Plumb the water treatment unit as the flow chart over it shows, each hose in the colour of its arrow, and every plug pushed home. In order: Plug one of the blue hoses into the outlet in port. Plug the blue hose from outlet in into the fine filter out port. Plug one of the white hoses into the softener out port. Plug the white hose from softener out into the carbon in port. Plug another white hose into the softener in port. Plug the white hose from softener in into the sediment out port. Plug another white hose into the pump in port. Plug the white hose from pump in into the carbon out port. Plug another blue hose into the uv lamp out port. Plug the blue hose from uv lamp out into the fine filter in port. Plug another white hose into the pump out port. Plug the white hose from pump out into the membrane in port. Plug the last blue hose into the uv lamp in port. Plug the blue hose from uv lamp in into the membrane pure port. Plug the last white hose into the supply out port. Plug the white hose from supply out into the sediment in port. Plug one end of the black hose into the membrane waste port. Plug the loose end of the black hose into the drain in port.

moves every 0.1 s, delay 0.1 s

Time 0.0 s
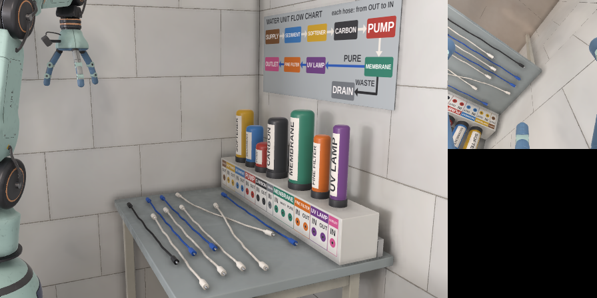C511 R389517593500600501450499586142t500418647i571541647m429541647e381476509

hold
B501502499
B504507496
B507515492
B511522488
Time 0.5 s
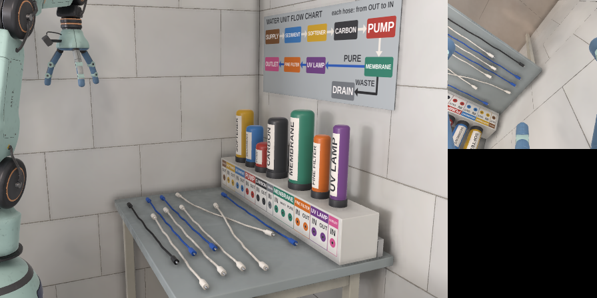C511 R389517595500600501450499587142t500418647i571541647m429541647e381476510

B514527485
B516531484
B517533483
B517532482
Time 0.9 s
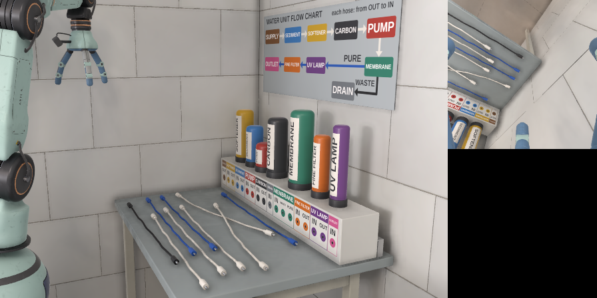C511 R393517608500600501454499589142t500418647i571541647m429541647e380476522

B516531483
B514528485
B511523488
B508516491
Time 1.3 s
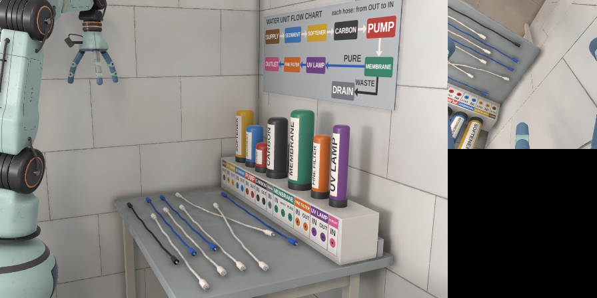C511 R397517622500600501459499591142t500418647i571541647m429541647e381476537

B505510494
hold
hold
hold
